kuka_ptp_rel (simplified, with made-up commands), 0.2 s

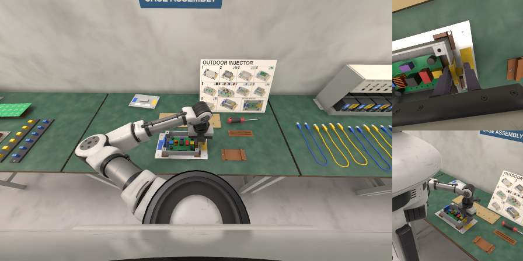R joints -65 79 97 134 -77 -93 -68, 580 -20 42, 0 1 -100, -2 -100 -1, 27. Torso joints 649. Base. Head 0 55. Camera 242 0 630, 57 0 -82, 0 -100 0

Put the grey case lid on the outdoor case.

PTP_REL {A1 0.50, A2 2.63, A3 -4.85, A4 0.89, A5 -5.26, A6 -1.73, A7 -0.87}
